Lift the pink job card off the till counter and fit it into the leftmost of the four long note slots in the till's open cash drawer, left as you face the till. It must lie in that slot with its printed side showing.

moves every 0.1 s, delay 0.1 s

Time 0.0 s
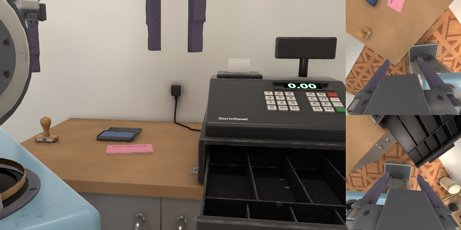C512 R498500372500600500560500420080e460416313 L418513448500600500560500420080e402416385

hold
R501500498 L502501502
R502500495 L505503505500501500500
R504500488 L512508512500503500500
R507500480 L520513520500506500500
R511500471 L528520528500509500500
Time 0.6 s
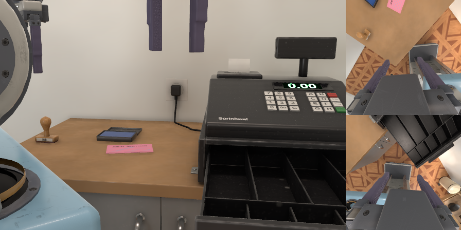C512 R498500371500600500560500420080e459416312 L420514449500600500559500419080e402416387

R514500463 L535526535500512500500
R516500458 L539531540500514500500
R516500455 L542535542500516500500
R517500454 L541538542501518499500
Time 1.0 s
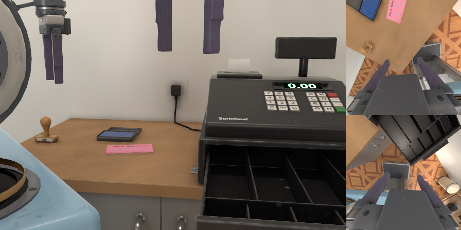C512 R502500360500600500560500420080e456416307 L430522460499600499549500413080e408419402

R517500453 L540541540501518499500
R516499455 L538544538501518499500
R515500458 L536548536500518500500
R513500464 L532552532500516500500
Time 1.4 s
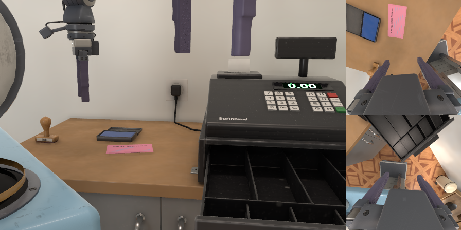C512 R508500345500600501560501420080e451417303 L443535473500600500531500405080e418428420

R511500470 L526556527501514499500
R508500477 L520555520501510499500
R506499484 L513550513501506499500
R504500490 L508542507
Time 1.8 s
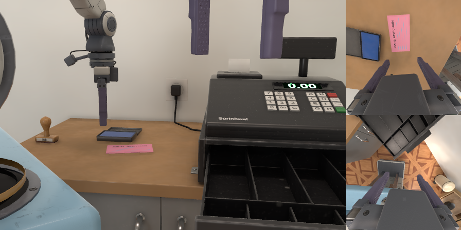C512 R511500335500600500560501420080e448417304 L452550482500600499516499401080e427440434

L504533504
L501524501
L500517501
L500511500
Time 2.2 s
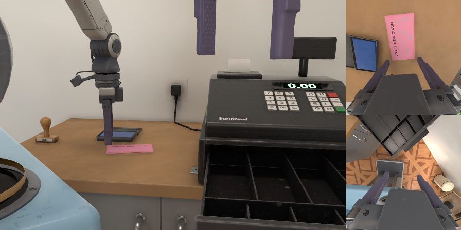C512 R513500332500600500560500420080e448417304 L454565484500600500512500401080e431448439

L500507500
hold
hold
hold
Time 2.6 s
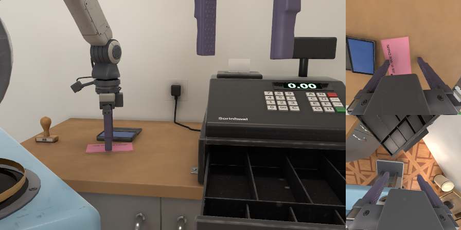C512 R513500332500600500560500420080e448417304 L454568485500600500512500401080e432450441

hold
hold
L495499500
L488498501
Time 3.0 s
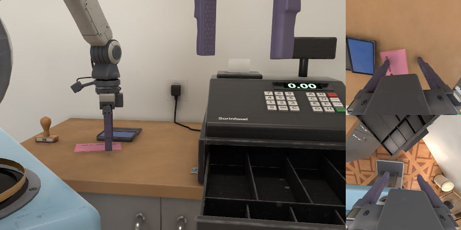C512 R513500332500600500560500420080e448417304 L455568485500600500512500401080e432450441

L478497503500499500500
L470496504500498500500
L469497505
L472499504500498500500
